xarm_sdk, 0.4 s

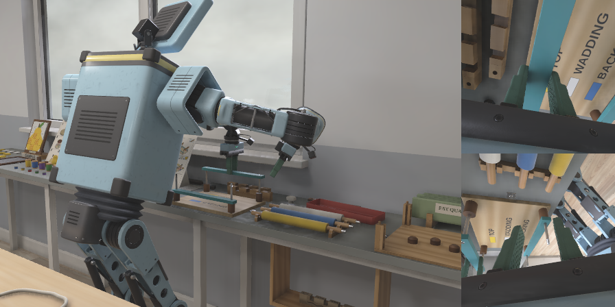R 377 -352 935, -21 46 -86, -90 -43 -1, 40. L 509 -74 886, 0 0 -100, -100 3 0, 27. Base. Camera -1097 -1169 1274, 81 56 -16, 57 -82 1
right.set_servo_cartesian([377.1, -351.8, 934.7, -179.6, 30.3, -64.5])
right.set_gripper_position(310)
left.set_servo_cartesian([509.2, -73.9, 885.7, 179.9, 0.0, -91.5])
left.set_gripper_position(208)
base.move(0.0, 0.0, 0.0)

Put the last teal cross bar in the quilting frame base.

right.set_servo_cartesian([377.8, -352.0, 934.4, -179.6, 30.4, -64.5])
left.set_servo_cartesian([505.4, -74.7, 883.5, 180.2, -0.4, -91.5])
left.set_gripper_position(0)
base.move(0.1, 0.1, 0.0)
